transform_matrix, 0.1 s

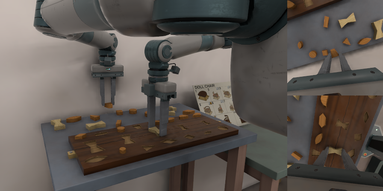R 466 65 33, 0 0 -100, -99 -13 0, 53. L 767 142 62, 7 0 -100, 13 99 1, 30. Base. Camera -144 419 318, 87 -43 -23, -44 -90 0
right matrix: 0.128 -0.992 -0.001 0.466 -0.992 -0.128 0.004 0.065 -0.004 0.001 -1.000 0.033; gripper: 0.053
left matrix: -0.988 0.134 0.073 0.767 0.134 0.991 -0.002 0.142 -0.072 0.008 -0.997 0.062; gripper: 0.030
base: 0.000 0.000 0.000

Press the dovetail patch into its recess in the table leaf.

right matrix: 0.128 -0.992 -0.003 0.466 -0.992 -0.128 0.004 0.064 -0.005 0.003 -1.000 0.033; gripper: 0.068
left matrix: -0.988 0.134 0.073 0.767 0.134 0.991 -0.002 0.142 -0.072 0.008 -0.997 0.061; gripper: 0.019
